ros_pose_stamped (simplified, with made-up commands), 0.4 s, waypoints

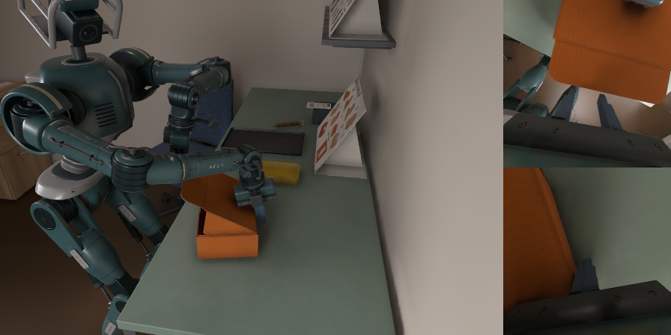R 589 -44 824, 19 7 -98, 92 35 20, 0. L 358 -82 981, -13 -5 -99, 37 -93 0, 40. Base. Camera 823 -901 1506, -26 83 -50, 96 30 0
right_pose: {position: {x: 0.5888, y: -0.0438, z: 0.8244}, orientation: {x: 0.564, y: 0.819, z: 0.084, w: 0.055}}
right_gripper: {position: 0.0000}
left_pose: {position: {x: 0.3576, y: -0.0819, z: 0.9814}, orientation: {x: 0.980, y: 0.189, z: -0.067, w: 0.012}}
left_gripper: {position: 0.0398}
base: {forward: 0.0000, left: 0.0000, turn_left: 0.000}

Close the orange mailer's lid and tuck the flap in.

right_pose: {position: {x: 0.5893, y: -0.0446, z: 0.8214}, orientation: {x: 0.565, y: 0.818, z: 0.089, w: 0.058}}
left_pose: {position: {x: 0.3674, y: -0.0943, z: 0.9892}, orientation: {x: 0.972, y: 0.179, z: -0.152, w: 0.029}}
base: {forward: 0.0000, left: 0.0001, turn_left: 0.000}
